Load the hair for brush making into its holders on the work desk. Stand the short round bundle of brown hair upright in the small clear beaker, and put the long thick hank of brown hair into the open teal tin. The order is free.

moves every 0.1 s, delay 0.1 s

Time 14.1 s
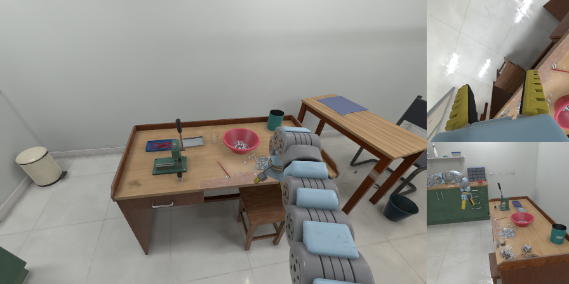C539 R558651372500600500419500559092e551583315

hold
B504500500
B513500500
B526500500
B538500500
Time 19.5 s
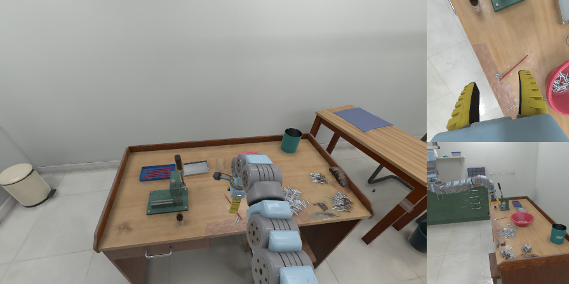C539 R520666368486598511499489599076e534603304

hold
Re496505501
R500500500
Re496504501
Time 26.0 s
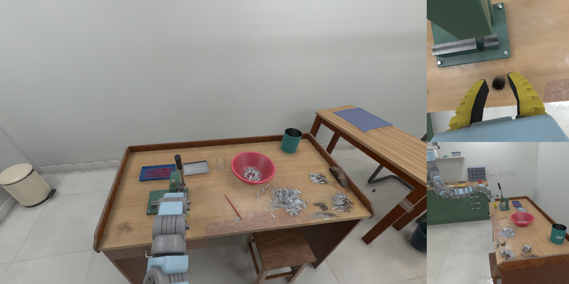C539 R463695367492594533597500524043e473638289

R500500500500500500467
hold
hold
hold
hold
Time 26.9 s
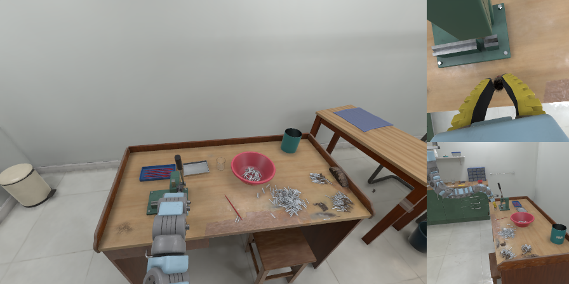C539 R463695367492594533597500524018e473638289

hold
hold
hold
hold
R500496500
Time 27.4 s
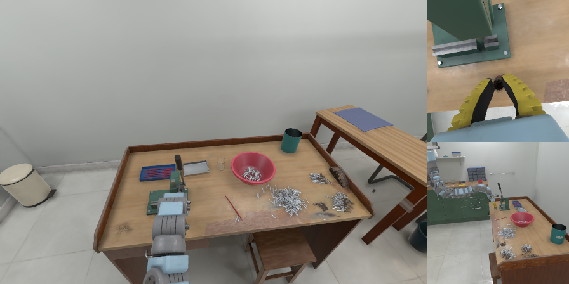C539 R463695367492594533597500524018e473638289

R501490500
R503482502
R507477504
R516478509
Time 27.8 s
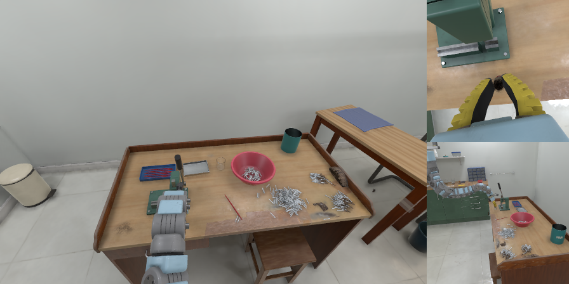C539 R463690368492594533597500525018e472636289

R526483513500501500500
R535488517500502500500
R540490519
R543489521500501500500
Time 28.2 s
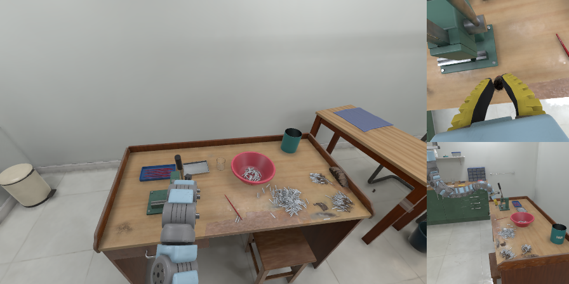C539 R474682373492594533597500523018e480632295

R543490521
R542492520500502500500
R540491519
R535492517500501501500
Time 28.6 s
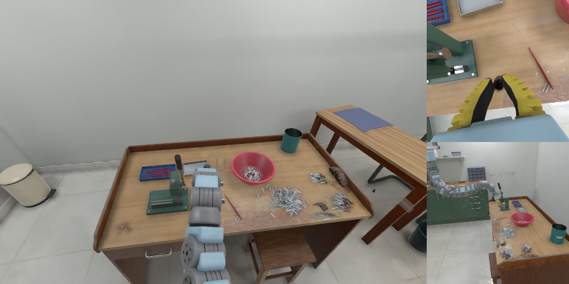C539 R493678383493594533598499521014e497627305

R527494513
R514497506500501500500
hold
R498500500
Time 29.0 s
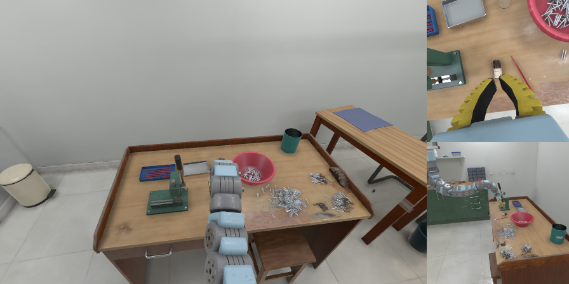C539 R505676388493594533598500519010e509623310

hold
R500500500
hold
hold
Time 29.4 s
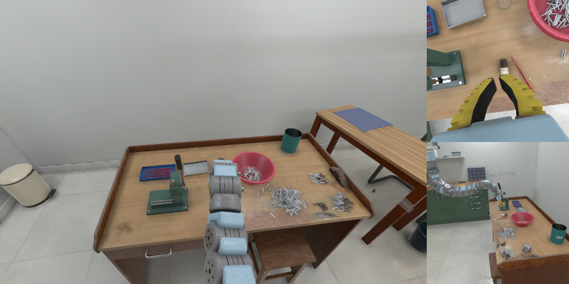C539 R505676388494594533598500519010e509623310

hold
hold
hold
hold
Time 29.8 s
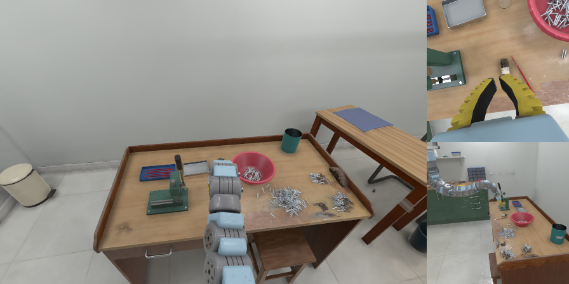C539 R505676388494594533598500519010e509623310

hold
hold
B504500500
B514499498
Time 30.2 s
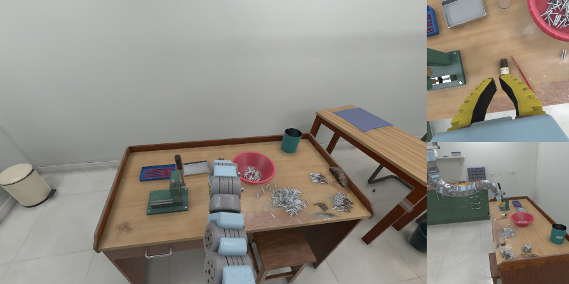C539 R505676388494594533598500519010e509623310

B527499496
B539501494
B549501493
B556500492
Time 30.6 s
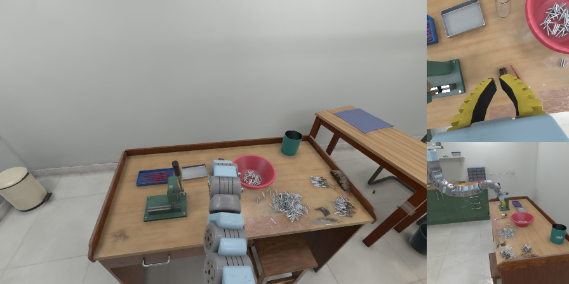C539 R505676388494594533598500519010e509623310

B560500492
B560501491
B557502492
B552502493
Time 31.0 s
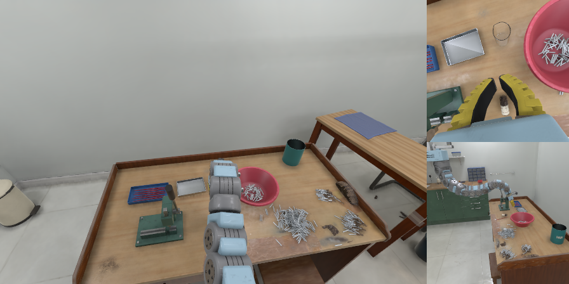C539 R505676388494594533598500519010e509623310

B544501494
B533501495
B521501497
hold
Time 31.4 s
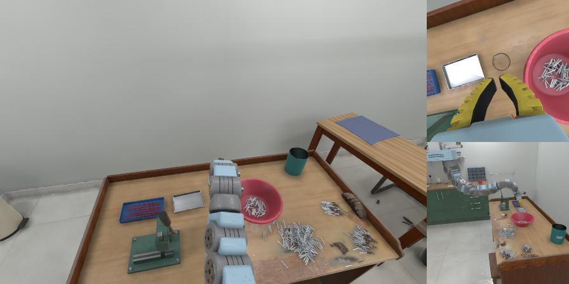C539 R505675388494594533598500519010e509623310

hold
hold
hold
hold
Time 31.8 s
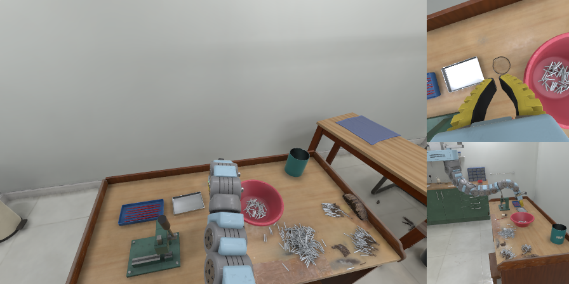C539 R505676388494594533598500519010e509623310

hold
R500501497499500500510
R500503494497500500505
R500507488493501499500
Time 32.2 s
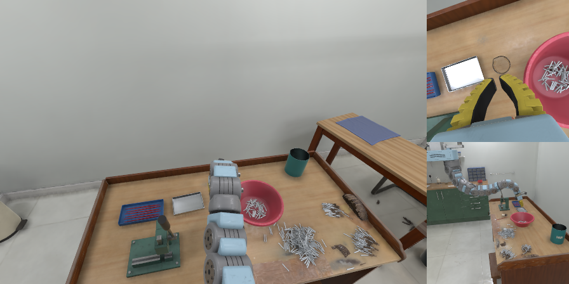C539 R505676387494594532598500519016e508623310

R501509482490502498505
R501512476488502498500
R501516471485502498511e504494503
R501517467483502498500e513486506
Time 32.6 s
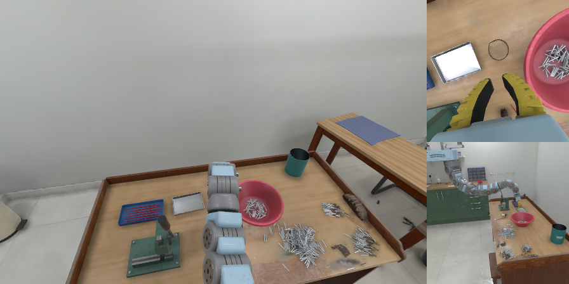C539 R505681378497598517599500516027e508623310

R502517467482502498506e519480508
R502518465481503498500e519479511
R504517465482503498505e516482514
R503517466482503498500e509483516
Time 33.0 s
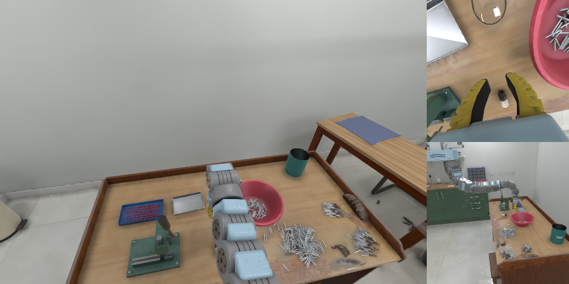C539 R506689363501600491599500513040e514616313

R502516468483503498503e503483517
R502511474486502499500e501486518
R502509478488502499500e496492514
R500506486492501499500e494496510
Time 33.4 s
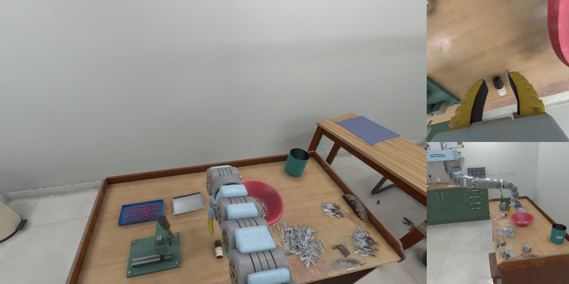C539 R507695350503595468600500509046e516609320

R499504492496500500500e497498506
R500501497498500500500e497498502
hold
hold
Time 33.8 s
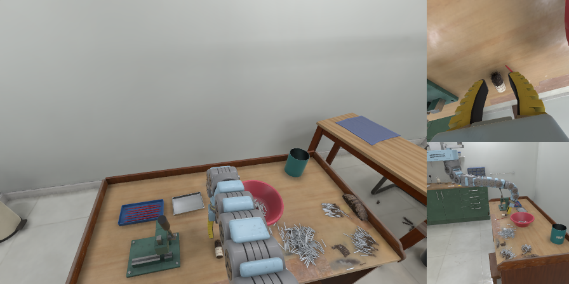C539 R507697347503593463600500508046e515608323

hold
R499504499500499500500
R497509498500498500497
R496515495500498500500
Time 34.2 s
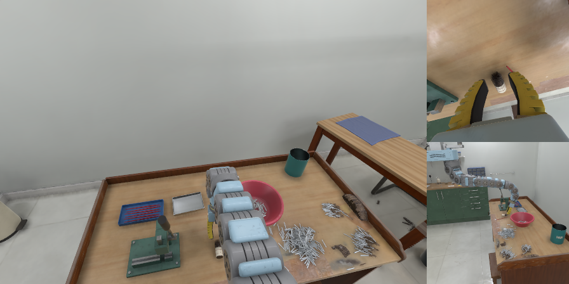C539 R506698347503593462600500509046e514608323

R496518494500498500495
R498516494
R499512495
R501506497
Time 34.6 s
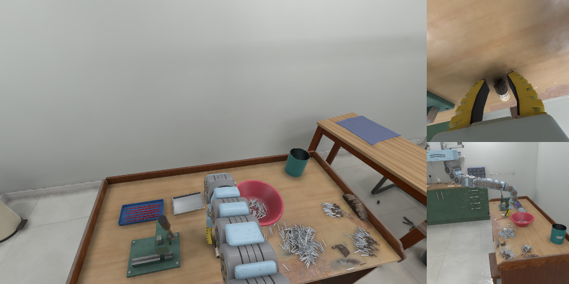C539 R505705345504592462599500512041e512613322

R500502499
R500500501501500500500
R500500500501500500469
R500500500
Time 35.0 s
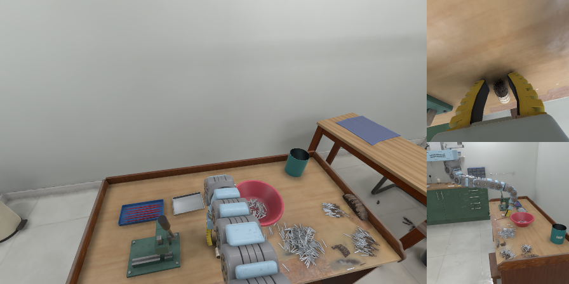C539 R505706344504593463599500512041e512614322

hold
hold
hold
hold
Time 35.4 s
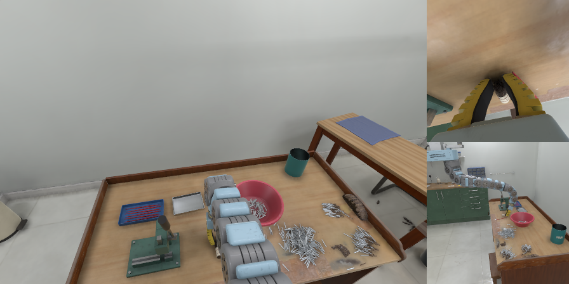C539 R505706344504593463599500511019e513613322

hold
R500500500500500500495
R500500500500500500504
hold
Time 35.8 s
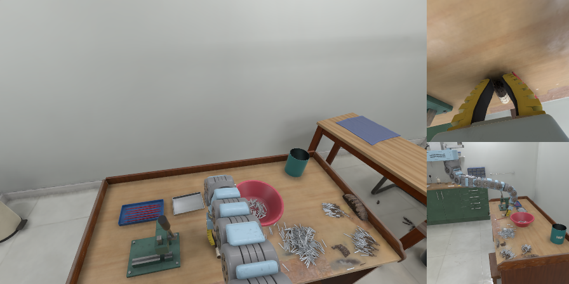C539 R505706344504593463599500511018e513613322

hold
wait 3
Re498494504
Re496490507
R500500500e495490507
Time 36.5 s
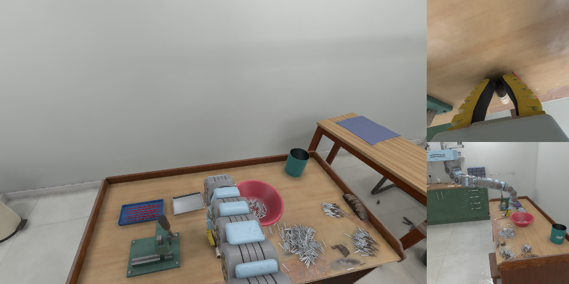C539 R505706344504593463599500511018e512612323

Re495491506
Re494491506
Re495494506
Re493492504
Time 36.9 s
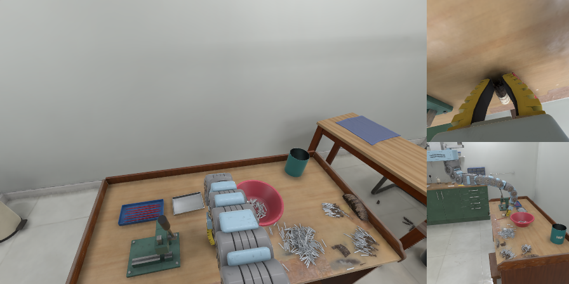C539 R505706344504593463599500511018e510608325

hold
Re494494503
hold
Re493496504
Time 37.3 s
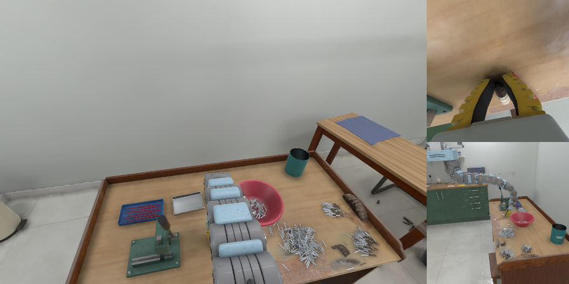C539 R505706344504593463599500511018e508606327

R501500499
Re493496503
hold
hold
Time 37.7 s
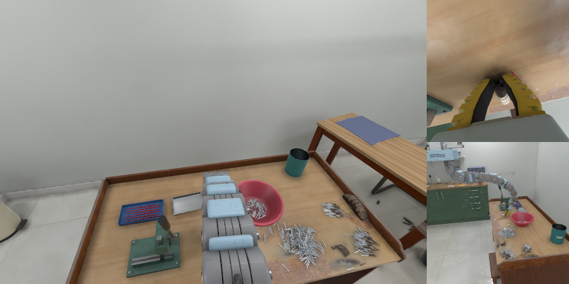C539 R506706344504593463599500511018e505604329

Re494499501
hold
hold
R501500500e494501501
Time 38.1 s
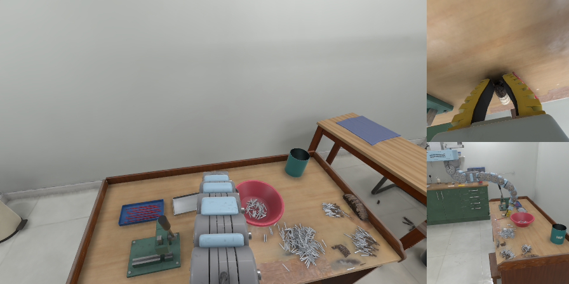C539 R505706344504593463599500512018e504604329

Re491501499
hold
hold
Re494503498
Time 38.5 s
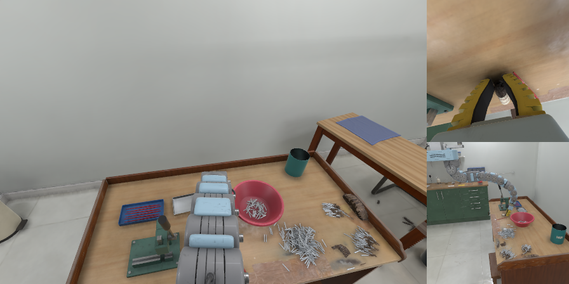C539 R505706344504593463599500511018e501604329

hold
Re493504497
hold
Re493506497
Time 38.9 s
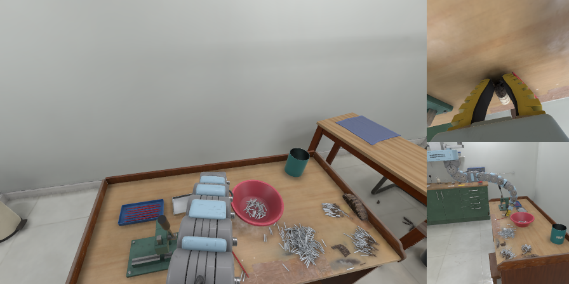C539 R505706344504593463599500511018e499605328

hold
Re493507496
Re492509494
hold
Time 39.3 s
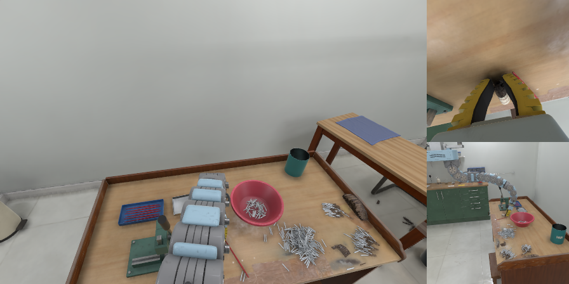C539 R505706344504593463599500511018e497608326

Re494508494
Re494512492
Re494514493
Re496512493
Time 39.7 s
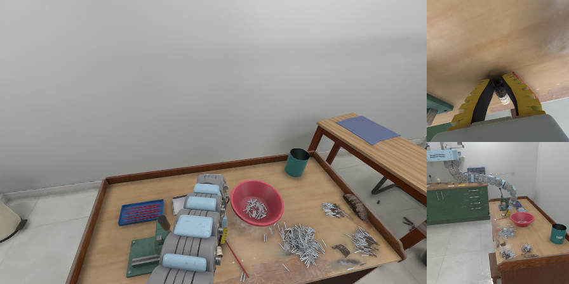C539 R505706344504593463599500511018e494611323

Re497512493
R500501500e498514494
Re500515493
Re501514493
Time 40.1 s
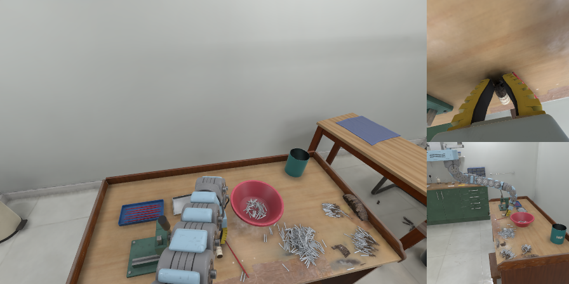C539 R505706344504593463599500511018e493617320

Re503515493
R501500500e505514494
Re506514494
R500498500e506512495
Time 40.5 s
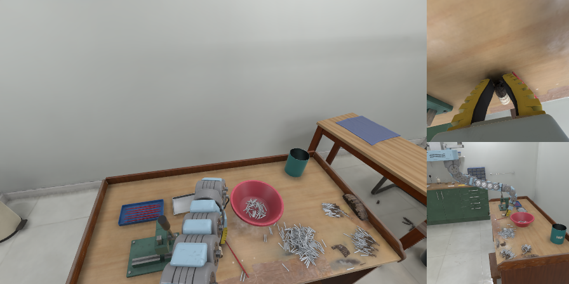C539 R505706344504593463599500512018e494623317

R499493499e506509495
R500488502501500500500e506505494
R501483504503501500500
R500480509507502500500
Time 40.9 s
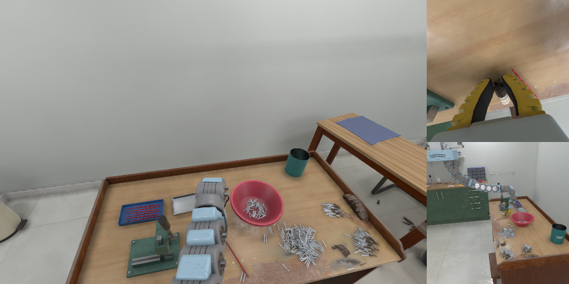C539 R505702344505593464599500512018e497627313

R498482514512502500500
R499485517515502500500
R499483520517502500500
R498482521518502500500
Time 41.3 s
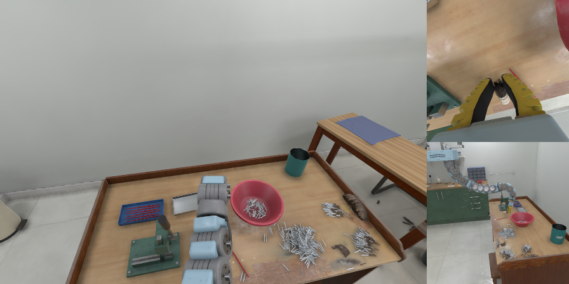C539 R505694350504598480600498509018e501626307

R498483521518502499500e520502481
R499483521518503499500e527508484
R498483521518502501500e529511488
R499485520518502501500e525512487
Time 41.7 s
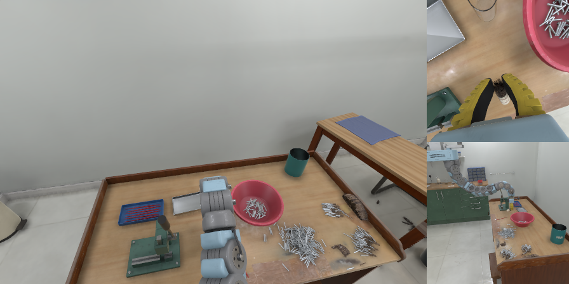C539 R504686360506600507600494504018e509627299

R499485522519503501500
R501487522519503501500
R502489521519502500500
R503490522519502500500
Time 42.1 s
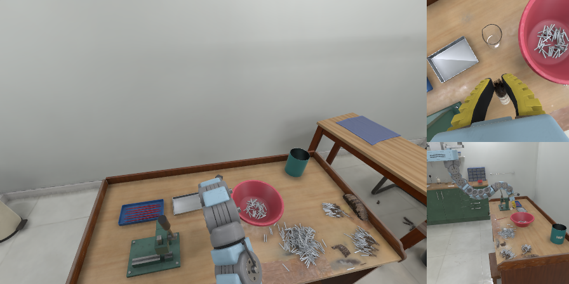C539 R503679369506594534600494499018e517631294

R502492523520503500500
R503495522520503500500
R504497522519502500500
R505498522519502499500
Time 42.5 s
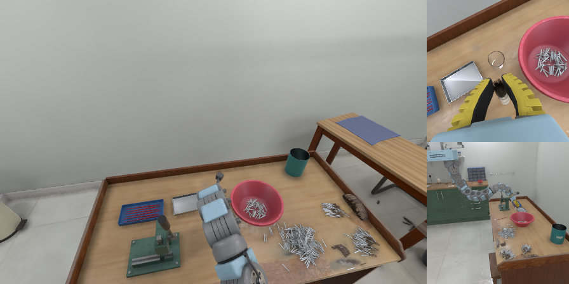C539 R504676378508581558600495494018e520636289

R505498522520503499500
R504497522520503500500
R504496522520503500500
R505497520519503499500
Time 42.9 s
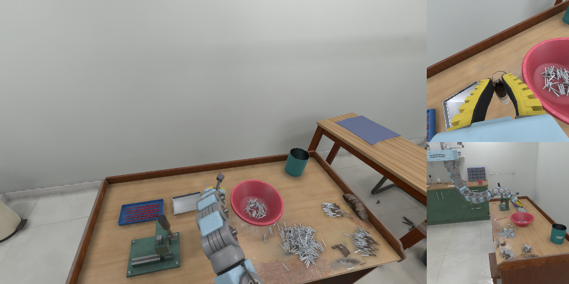C539 R505674388510562578599497489018e519642285

R504498517516502499500
R502497514513502499500
R502498509509501499500
R502500505505501500500
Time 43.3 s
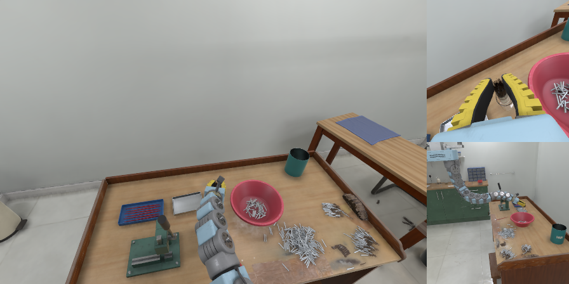C539 R506673396514542590599500485018e515649284

Re496513500
hold
hold
hold
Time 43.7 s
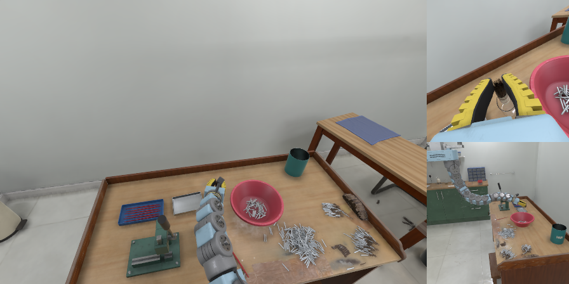C539 R506673397514538592599501484018e514653284

hold
hold
R501501500
hold
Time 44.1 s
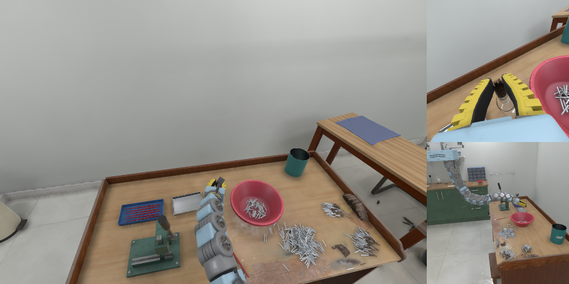C539 R506673397514538591599500484018e514653284

hold
hold
R500505500
R500511500
R500519499
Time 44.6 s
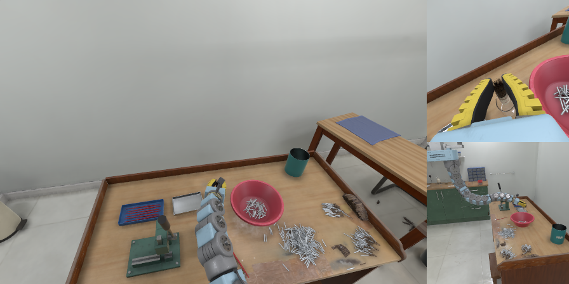C539 R506674397514538591599500484018e514654284

R500525499
R499526500
R498522500
R500517499
